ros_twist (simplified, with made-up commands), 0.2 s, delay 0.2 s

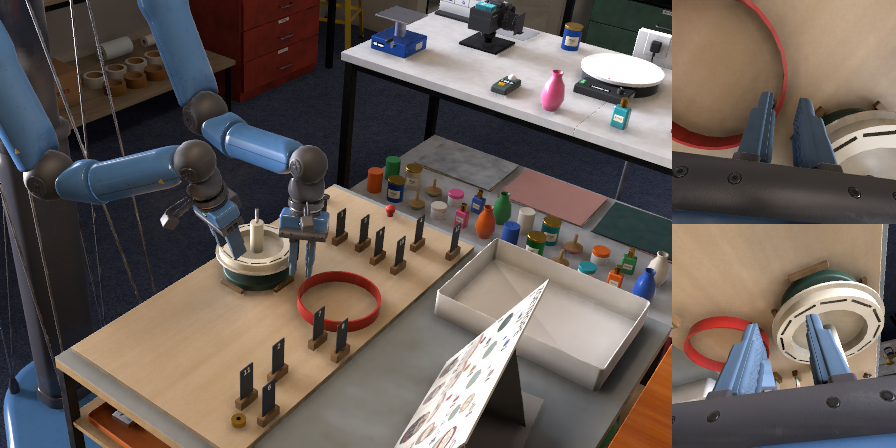R 504 6 158, 6 33 -94, -98 21 1, 40. L 599 112 85, 11 -19 -98, -87 -50 0, 21. Base. Camera 1419 -960 1066, -48 69 -54, 80 60 6

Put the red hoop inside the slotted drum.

right_twist: {linear: {x: 0.086, y: -0.217, z: -0.038}, angular: {x: -0.36, y: 0.05, z: 0.24}}
right_gripper: {position: 0.040}
left_twist: {linear: {x: 0.000, y: 0.000, z: 0.000}, angular: {x: 0.01, y: 0.03, z: 0.00}}
left_gripper: {position: 0.021}
cmd_vel: {linear: {x: 0.000, y: 0.000}, angular: {z: 0.00}}
